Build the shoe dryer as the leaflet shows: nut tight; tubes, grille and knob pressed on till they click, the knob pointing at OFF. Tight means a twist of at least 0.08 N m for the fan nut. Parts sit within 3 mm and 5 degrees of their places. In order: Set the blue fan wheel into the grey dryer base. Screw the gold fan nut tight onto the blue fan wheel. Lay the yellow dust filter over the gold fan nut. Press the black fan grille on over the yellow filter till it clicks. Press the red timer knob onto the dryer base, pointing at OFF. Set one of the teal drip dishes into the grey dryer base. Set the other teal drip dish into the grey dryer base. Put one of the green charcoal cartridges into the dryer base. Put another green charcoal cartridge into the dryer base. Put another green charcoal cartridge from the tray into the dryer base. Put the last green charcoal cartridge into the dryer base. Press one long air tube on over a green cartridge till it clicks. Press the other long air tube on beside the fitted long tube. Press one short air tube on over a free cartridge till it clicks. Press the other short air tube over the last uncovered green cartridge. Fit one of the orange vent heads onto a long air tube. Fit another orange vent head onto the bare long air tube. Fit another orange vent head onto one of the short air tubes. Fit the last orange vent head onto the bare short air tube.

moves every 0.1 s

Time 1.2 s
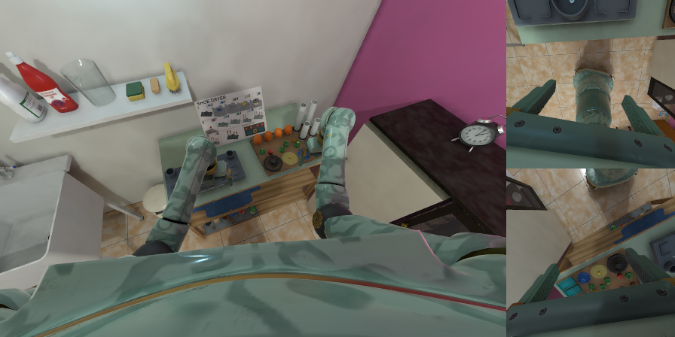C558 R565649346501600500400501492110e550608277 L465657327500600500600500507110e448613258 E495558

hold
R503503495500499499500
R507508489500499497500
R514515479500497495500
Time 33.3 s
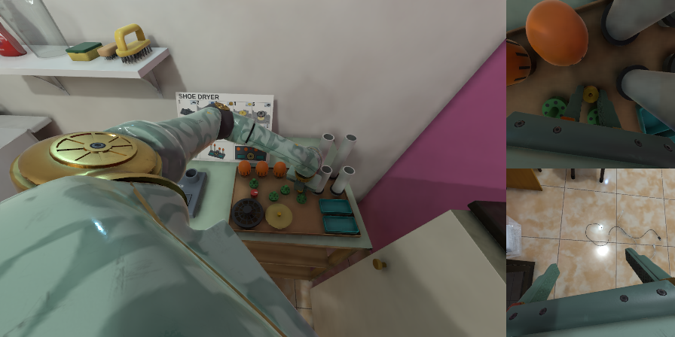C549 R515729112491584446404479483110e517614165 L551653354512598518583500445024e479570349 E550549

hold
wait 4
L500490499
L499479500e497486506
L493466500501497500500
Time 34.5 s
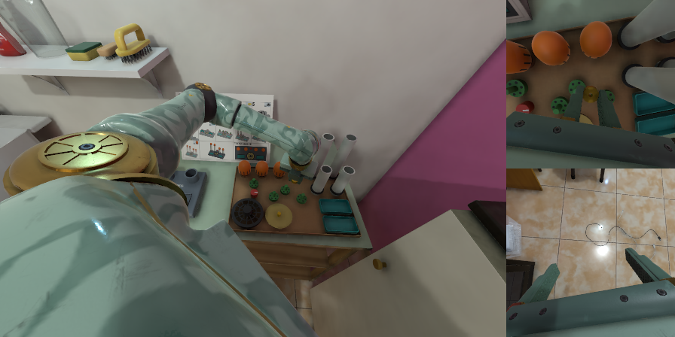C549 R515729112491584446404479483110e517614165 L540635353510597520591500459024e468559354 E550549

L453489498499480501500
L453490497500480500500
L453491497500480500500
L453491497500479501500
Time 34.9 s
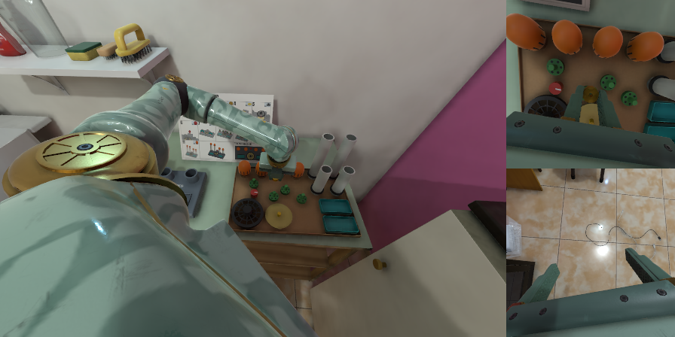C549 R515729112491584446404479483110e517614165 L521630352504597522599499486024e452555354 E550549

L452492497499479501500
L452492496500480501500
L452493496500480501500
L453493497500480501500
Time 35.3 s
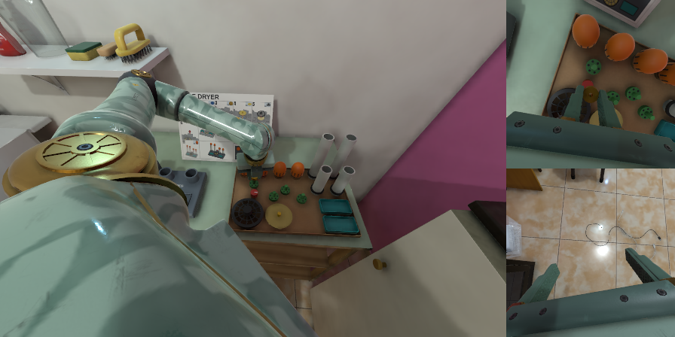C549 R515729112491584446404479483110e517614165 L502627351497597522599499515024e436551351 E550549

L454493497500480500500
L454494496500480500500
L454495496500480501500
L454495496500480501500
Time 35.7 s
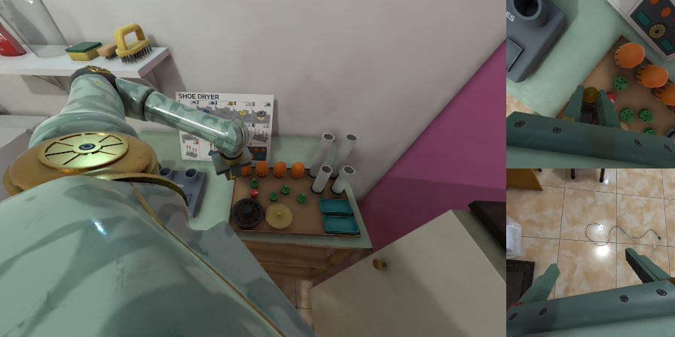C549 R515729112491584446404479483110e517614165 L482625349491598520591499543024e420546343 E550549

L454495497500480500500
L454495497500480500500
L454496496500480501500e467488468
L454497496500480501500e470491465
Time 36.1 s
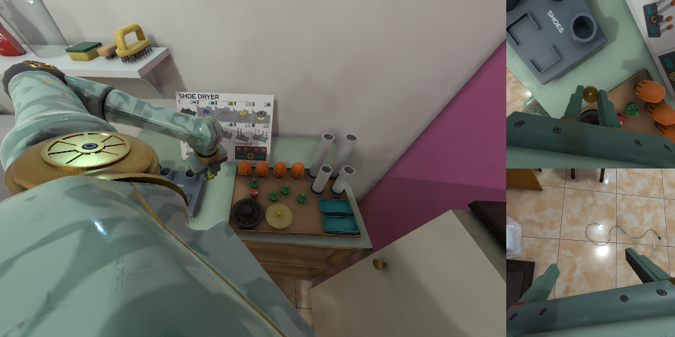C549 R515729112491584446404479483110e517614165 L463623348486598517574499567024e405541330 E550549

L455497496500480500500
L454498496500480500500
L454498495500480500500
L455499496500481501500e482491464
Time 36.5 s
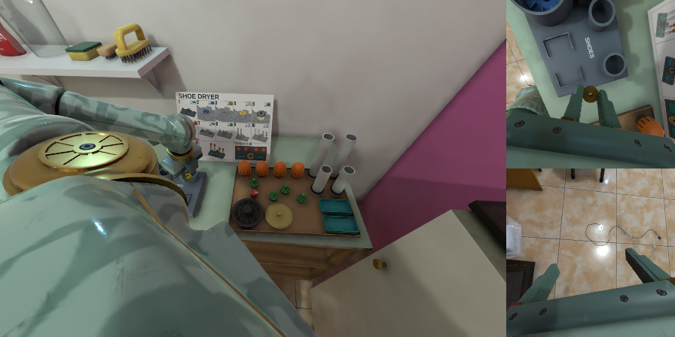C549 R515729112491584446404480483110e516614165 L444622346482598512552499585024e394535315 E550549

L455499496500481501500e485493465
L455499496500480500500e488493466
L455499496500480500500e490492468
L455500496500480500500e493494471
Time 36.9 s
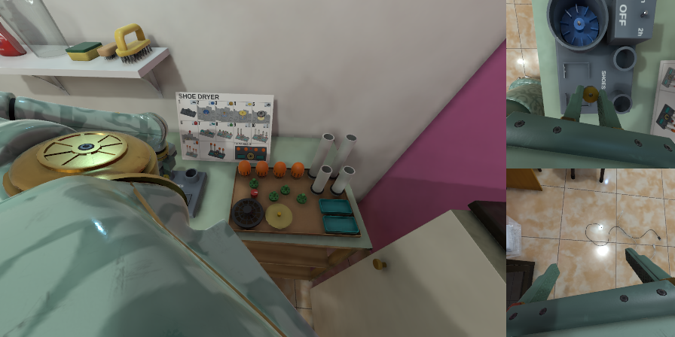C549 R515729112491584446404479483110e517614165 L425622345480598507526499597024e389533300 E550549

L455501496500481501500e494495474
L455502496500480501500e496497478
L456505496500481501500e497499482
L458512496500482500500e498504488
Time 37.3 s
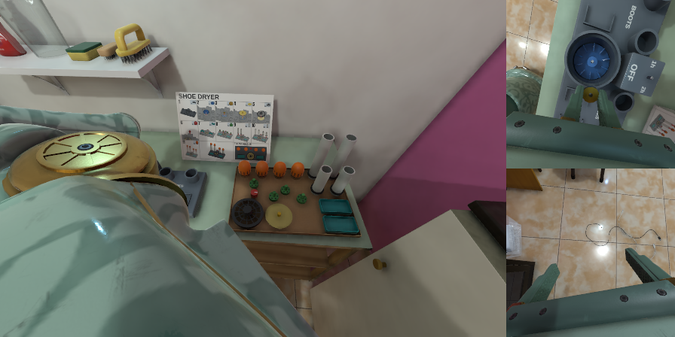C549 R515729112491584446404479483110e517614165 L406623343478598500498499600024e387531291 E550549

L463519497500484500500e499503497
L476522498500489500500e501501508
L489520499500495501500e501502510
L497511500e501503507
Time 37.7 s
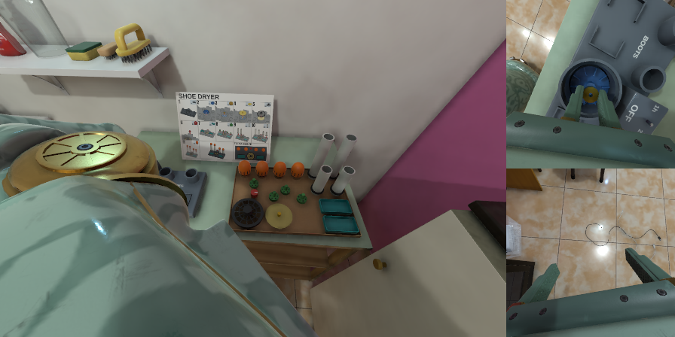C549 R515729112491584446404479483110e517614165 L395632342478598497481499598024e387532292 E550549

hold
hold
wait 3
L500500500
L501501500
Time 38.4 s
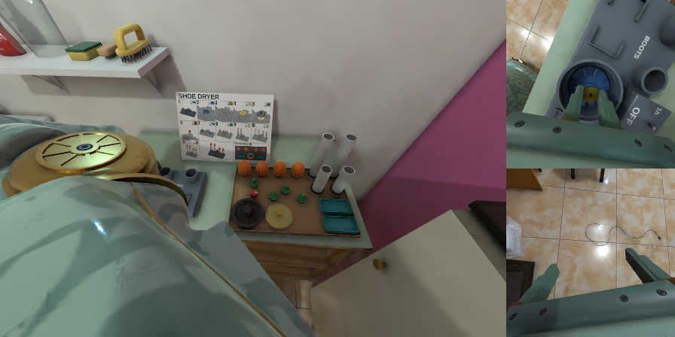C549 R515729112491584446404479483110e516614165 L395633342478598497481499598024e387533292 E550549

L501502500
L500504499
L500505499
L500505500
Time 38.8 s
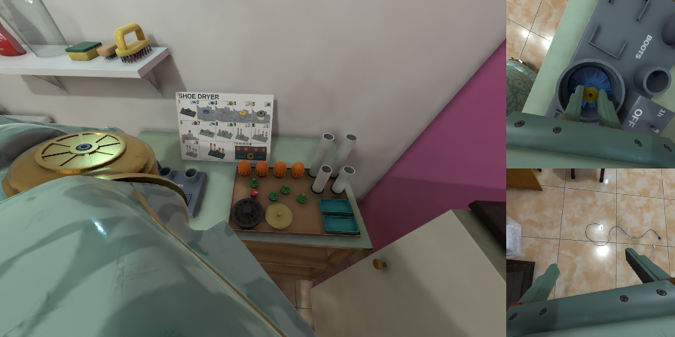C549 R515729112491584446404479483110e516614165 L395634342478598497481499598024e387534293 E550549

L500505501
L500505500
L500505500
L500505500
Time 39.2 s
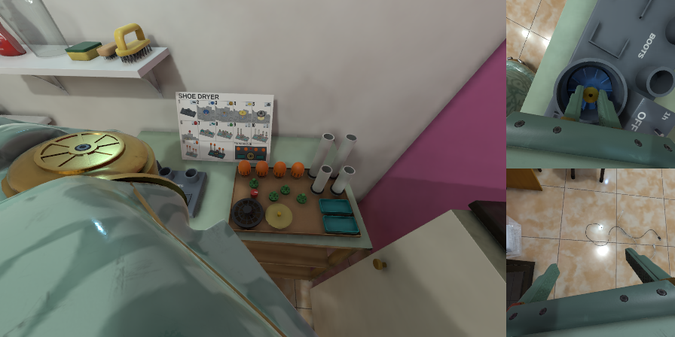C549 R515729112491584446404479483110e516614165 L395637342478598497481499598024e387535294 E550549

L501504500
L500499500
hold
hold
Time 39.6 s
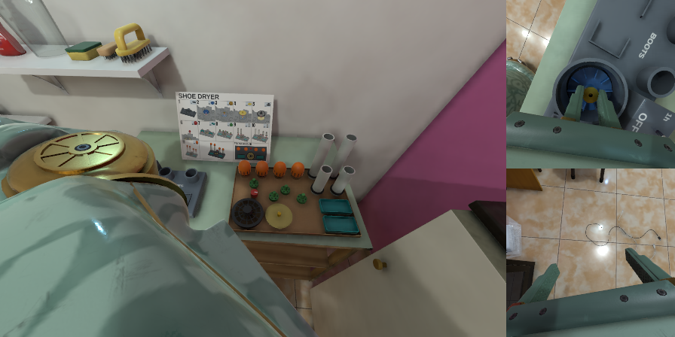C549 R515729112491584446404479483110e517614165 L395637342478598497481499598023e387535294 E550549

hold
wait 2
L501500500500500500513
hold
hold
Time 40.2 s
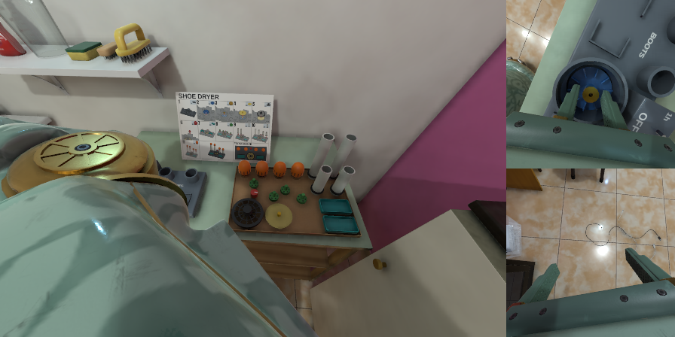C549 R515729112491584446404479483110e516614165 L395637342478598497481499598036e387535295 E550549

hold
L500499500500500499500
L500499500501500497500
L500500500502500494500
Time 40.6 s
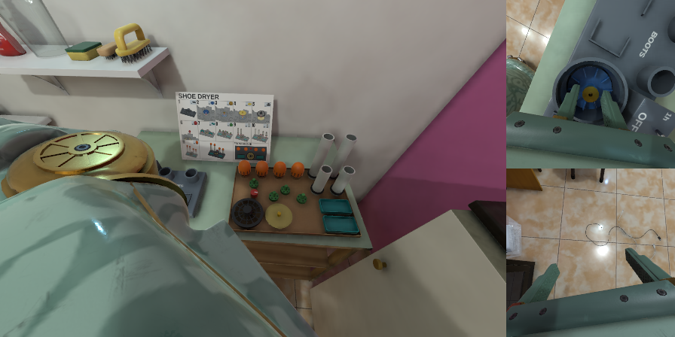C549 R515729112491584446404479483110e516614165 L395637342481598497481499598036e387535294 E550549

L500501500502500490500e498500489
L501500500502500487500e498497488
L500500500502500488500e499496492
L500500500502500491500
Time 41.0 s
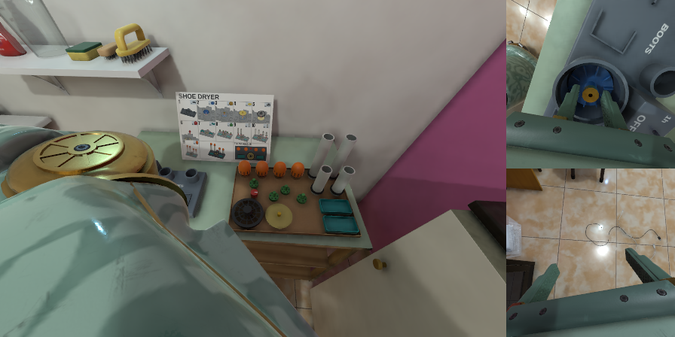C549 R515729112491584446404479483110e517614165 L395638342497600500481499598036e386534290 E550549

L500500500501500495500e500498497
hold
hold
L501499500500500500464
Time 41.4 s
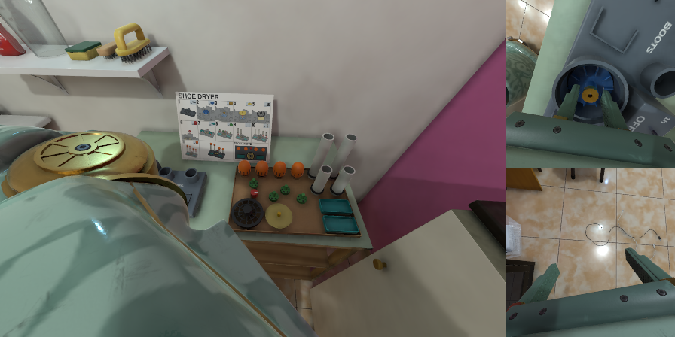C549 R515729112491584446404479483110e516614165 L395637342500600501481499598036e386534289 E550549

hold
L500500500
hold
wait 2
L500500500500510500500
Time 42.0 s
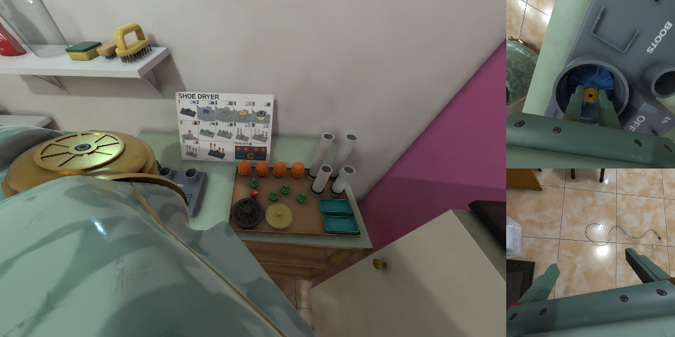C549 R515729112491584446404479483110e516614165 L395637342500600501481499598023e386534289 E550549

L500500500500531500500
L500501500500548500500
L500501500500554500500
L500501500500555500500
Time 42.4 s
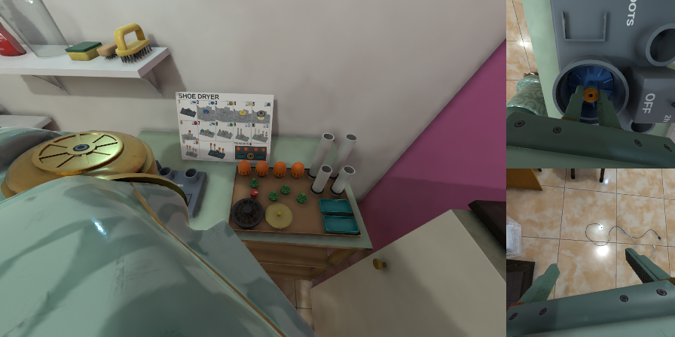C549 R515729112491584446404479483110e516614166 L395637342500600501538499592023e386535288 E550549

L500501500500555500500
L499501500500555500500
L499500501500556500500
L499501501500556500500
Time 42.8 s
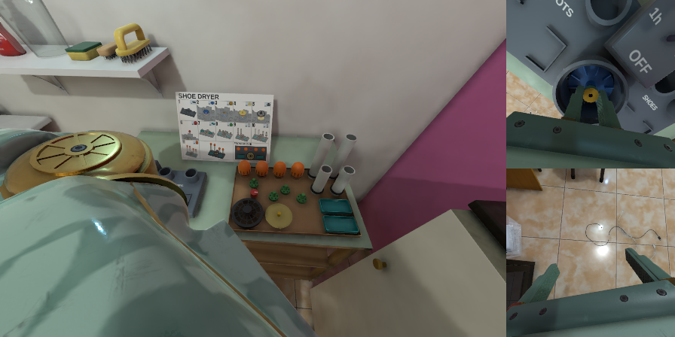C549 R515729112491584446404479483110e516614165 L395637342500600501593500537023e386536287 E550549

L499501501500555500500
L499501501500555500500
L499501501500555500500
L499501501500556500500
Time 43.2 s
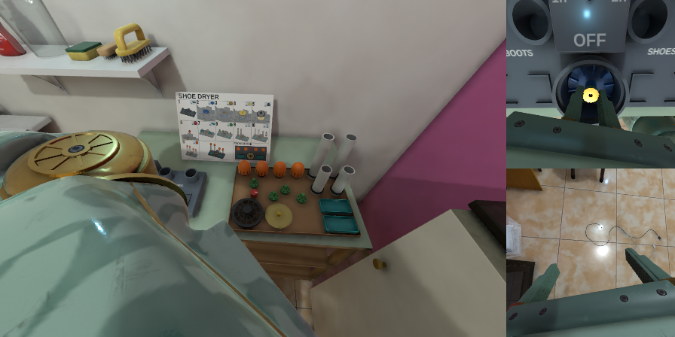C549 R515729112491584446404479483110e516614166 L395637342500600501592500460023e385538286 E550549

L499501501500555500500
L499502501500555500500
L499501501500555500500
L499501501500556501500
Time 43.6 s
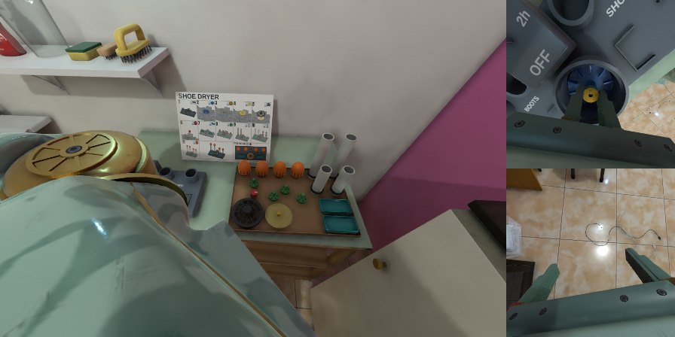C549 R515729112491584446404479483110e516614166 L395637342500600501536500407023e385539285 E550549

L500501502500556501500
L500501502500555500500
L500501502500555500500
L500501502500555500500
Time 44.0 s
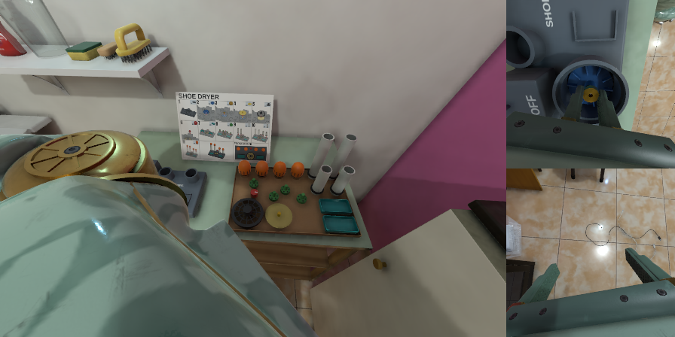C549 R515729112491584446404479483110e516614166 L395637342500600501458500409023e385540284 E550549

L500501502500556500500
L500501501500556500500
L500501501500555500500
L500501501500555500500
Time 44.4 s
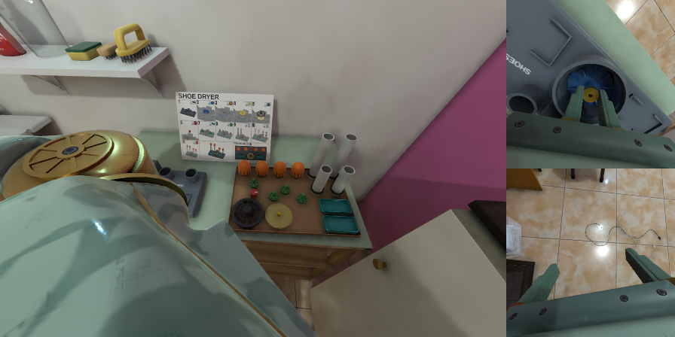C549 R515729112491584446404479483110e516614165 L395638342500600501406500466023e385541283 E550549

L500501501500556500500
L500501501500546500500
L500501501500525500500
hold
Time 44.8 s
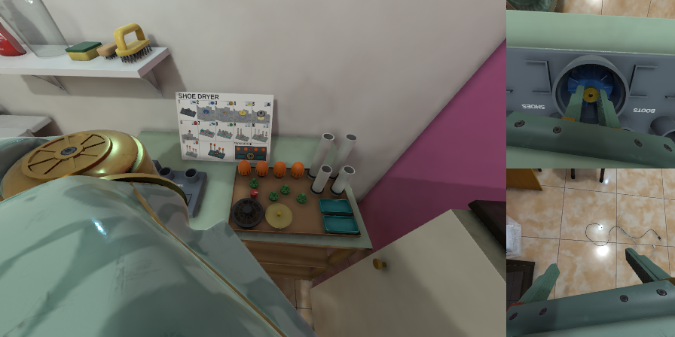C549 R515729112491584446404479483110e516614166 L395638342500600501404500527023e385542283 E550549

hold
L500500500500500500500
hold
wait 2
L500500500500500500513
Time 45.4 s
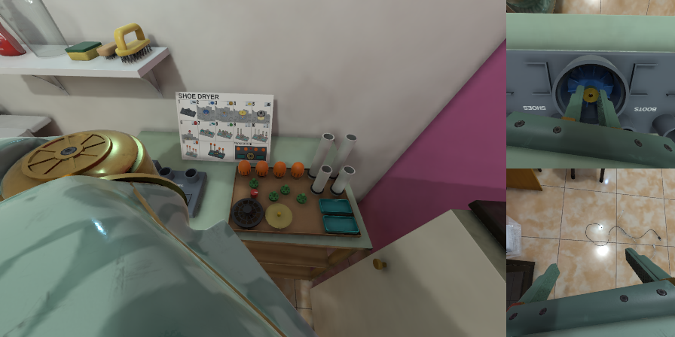C549 R515729112491584446404479483110e516614165 L395638342500600501404500528023e385542282 E550549

hold
L500500500500499500500
L500500501500494500500e500495504
L500500501500487500500e501488510
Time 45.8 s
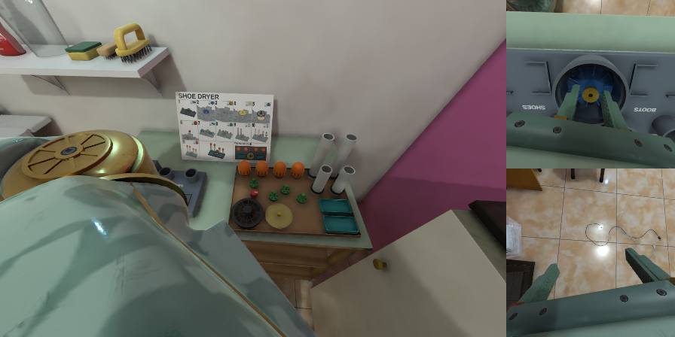C549 R515729112491584446404479483110e516614165 L395638342500600501403500525036e385542283 E550549

L500500501500472500500e502483514
L500500500500456500500e503479517
L500500499500446500500
L500500499500443500500
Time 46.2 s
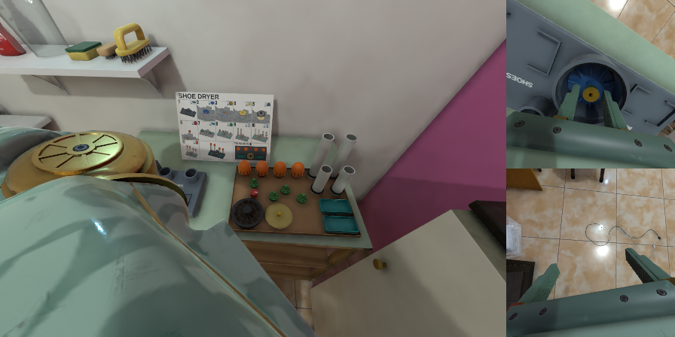C549 R515729112491584446404479483110e516614165 L395638343500600501402500480036e386534289 E550549

L500500500500443500500
L500500500500443500500e503490510
L500500500500443500500
L500500499500443500500
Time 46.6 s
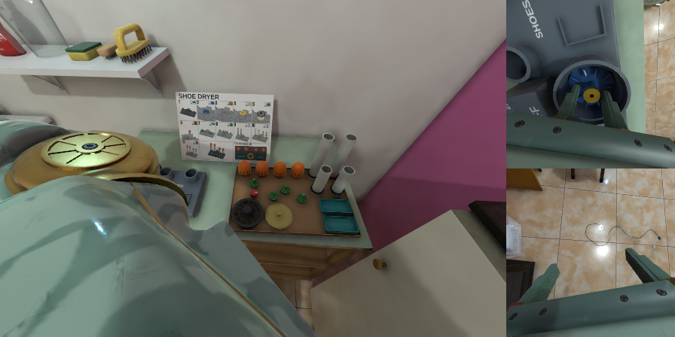C549 R515729112491584446404479483110e517614165 L395638343500600501457501410036e388530294 E550549

L500500499500443500500e505490511
L500500500500443500500
L500499500500443500500
L500499500500443500500e506490512
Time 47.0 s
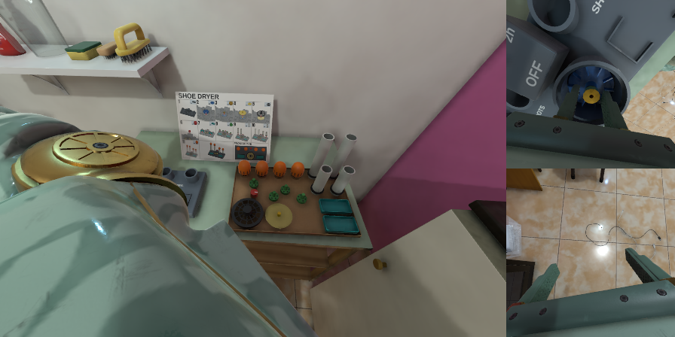C549 R515728112491584446404479483110e516614165 L395638343500600501537501407036e390525299 E550549

L500500499500443500500
L501500499500443500500
L500500500500443500500
L500500500500443500500e509491516
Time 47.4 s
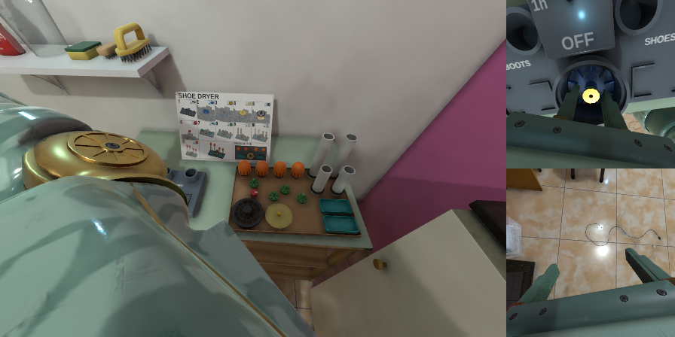C549 R515728112491584446404479483110e516614165 L395638342500600501593500464036e393520306 E550549

L500500500500443500500
L500500499500443500500
L500499499500443500500
L500499500500443500500
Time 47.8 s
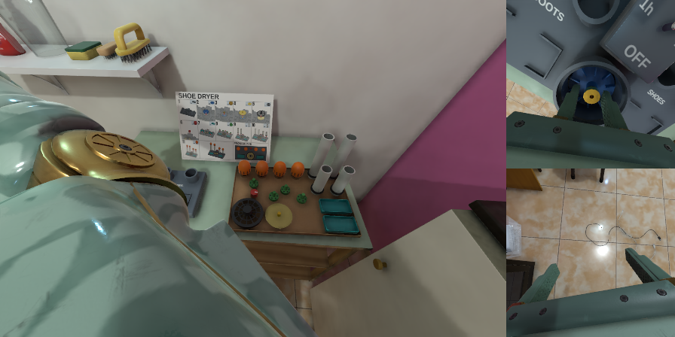C549 R515728112491584446404479483110e516614165 L395638343500600501590500544036e398517313 E550549

L500500499500444500500e509495513
L500500500500444500500
L500500500500443500500
L500500500500444500500
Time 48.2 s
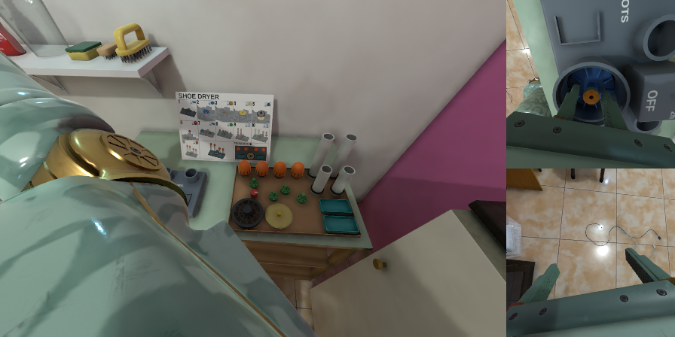C549 R515729112491584446404479483110e516614165 L395638343500600501539499592036e402515319 E550549

L500500499500460500500
L500499500500482500500
hold
L500500500500500500484
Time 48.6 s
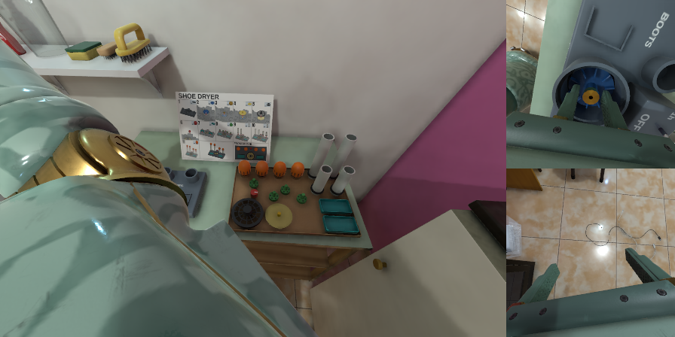C549 R515729112491584446404479483110e516614165 L395638343500600501493499600036e404514321 E550549

hold
hold
L500499499500501500492
hold
L500499499500515500500
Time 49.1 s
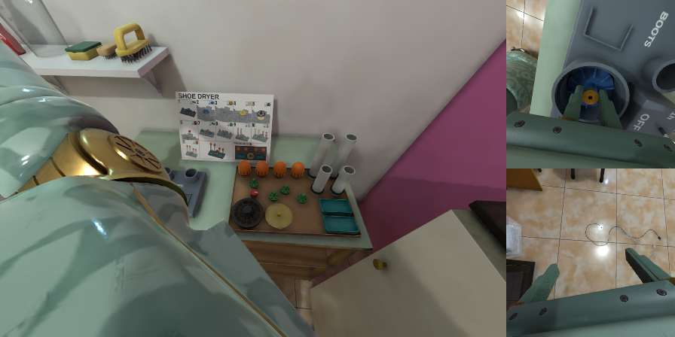C549 R515729112491584446404479483110e516614165 L395638343500600501494499600025e404514321 E550549

L500499499500536500500
L501499499500549500500
L501499499500552500500e488504484
L501499499500553500500
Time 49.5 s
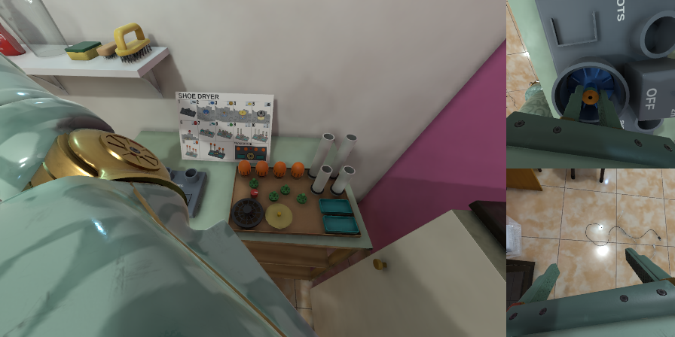C549 R515728112491584446404479483110e516614165 L395638343500600501551499586025e401515317 E550549

L501499499500554500500
L500499499500554500500
L500499499500554500500
L500499499500553500500
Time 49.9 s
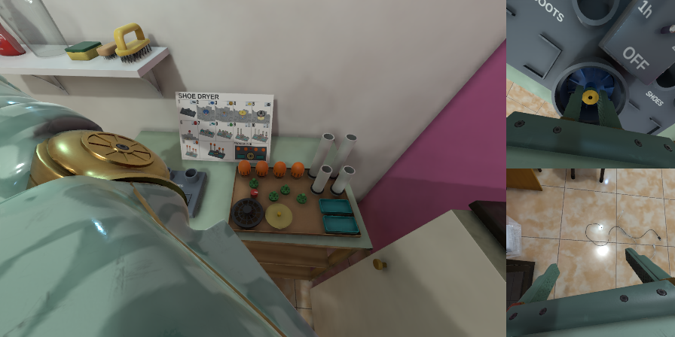C549 R515729112491584446404479483110e516614165 L395638343500600501596500527025e396518310 E550549

L500499499500553500500
L500499499500553500500e489511480
L499499499500553500500
L499499499500553500500
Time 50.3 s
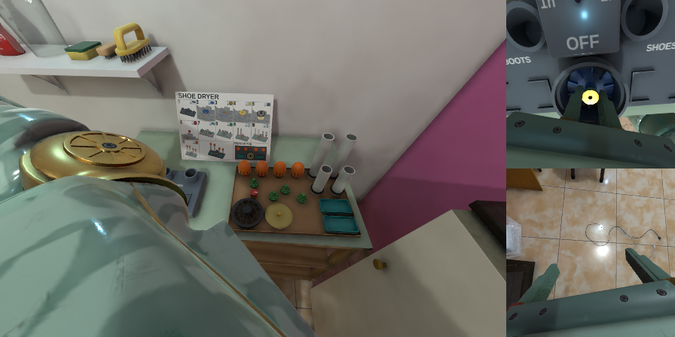C549 R515728112491584446404479483110e516614165 L395638343500600501588501453025e392522302 E550549

L499499499500553500500
L499498500500553500500e493510485
L498498500500553500500
L498498500500553500500
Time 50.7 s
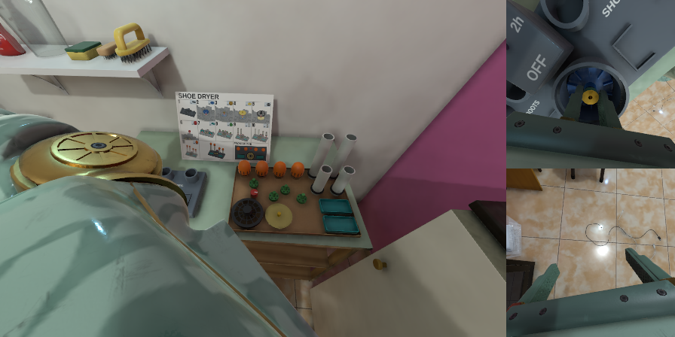C549 R515729112491584446404479483110e516614165 L395638342500600501531501405025e389527297 E550549

L498498501500553501500e495510488
L498498501500553501500
L498498501501553500500
L498498502501553500500e497509489
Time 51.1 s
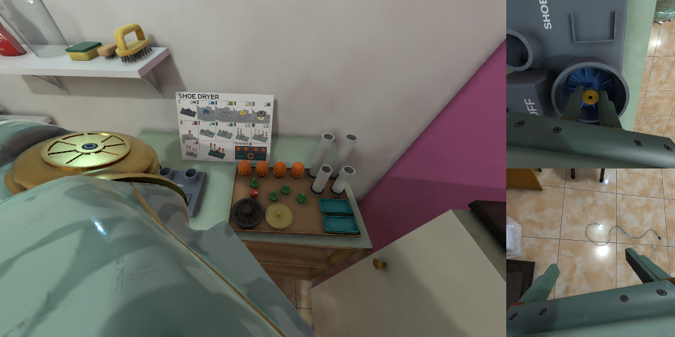C549 R515729112491584446404479483110e516614165 L395638342500600501457501410025e387531293 E550549

L498498502501553501500
L498498502501553501500e497510490
L498498503501552500500
L499498503501552500500e498509491
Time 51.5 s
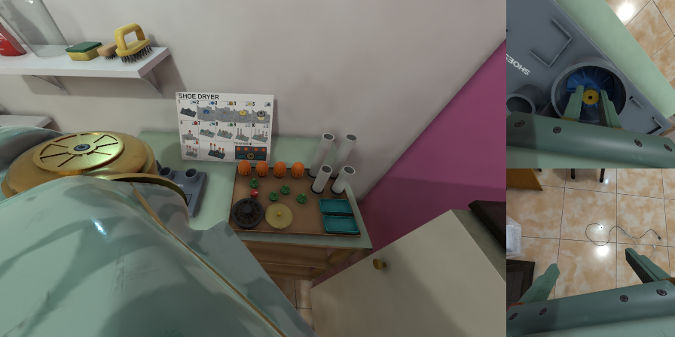C549 R515729112491584446404479483110e517614165 L395638342500600500407500464025e386535289 E550549

L499498503501552500500
L499498503501538500500
L499498503501518500500
hold
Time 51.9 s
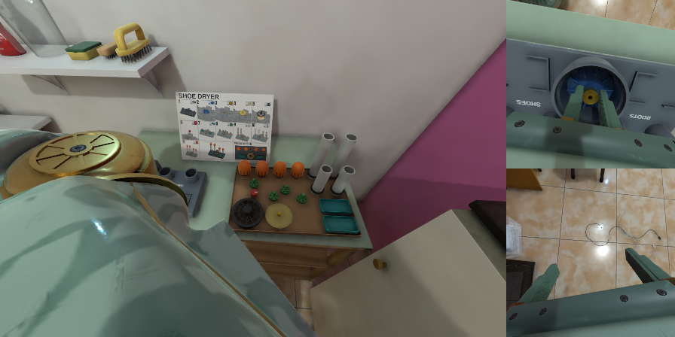C549 R515729112491584446404479483110e516614166 L395638342500600500401500516025e386537288 E550549

hold
L500500500500500500500
hold
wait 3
L500500500500500500511
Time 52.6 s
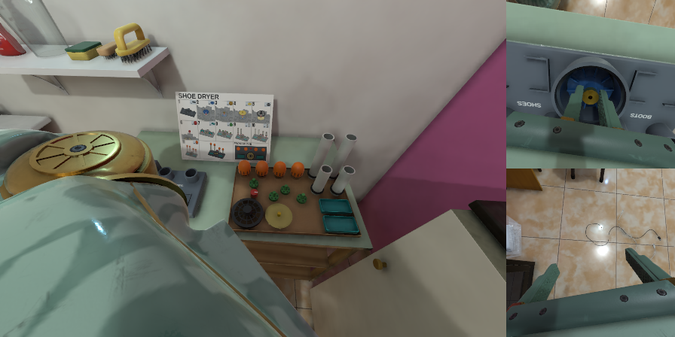C549 R515729112491584446404479483110e516614165 L395638342500600500401500517025e386536287 E550549

hold
hold
hold
L500498502501495500500
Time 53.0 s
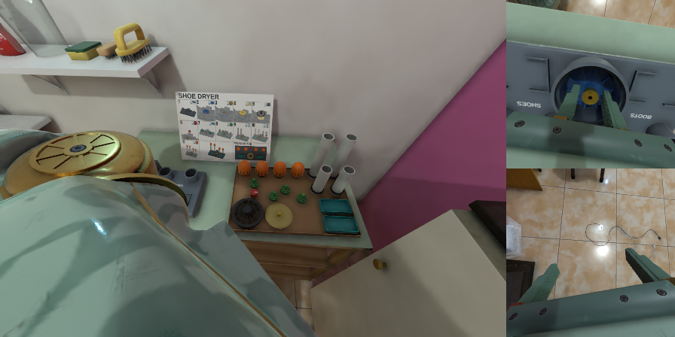C549 R515728112491584446404479483110e516614165 L395638342500600500401500517036e386537287 E550549

L500496504502488500500
L500495504501475500500
L500497502501459500500e501493504
L500499501500448500500
